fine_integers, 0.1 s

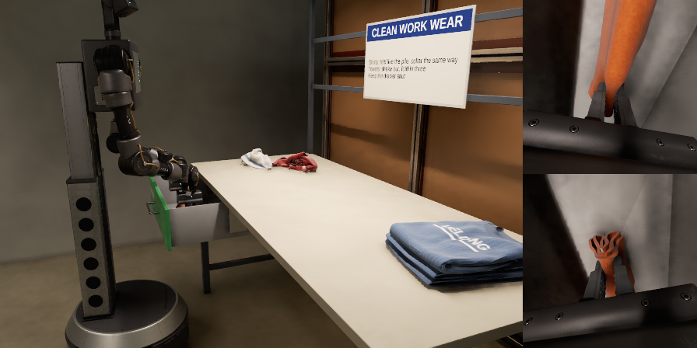R 321 -36 679, 0 0 -100, -99 -17 0, 13. L 283 191 679, 0 0 -100, -99 -17 0, 13. Base. Camera 295 -1889 1340, 19 95 -24, 98 -19 -1
32082,-3628,67878,-24007,20253,71,1314,28265,19080,67910,24006,-20224,-46,1280,0,0,0

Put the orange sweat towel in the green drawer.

32094,-3620,66868,-24062,20302,99,703,28257,18943,66900,23986,-20203,-74,671,8,1,0
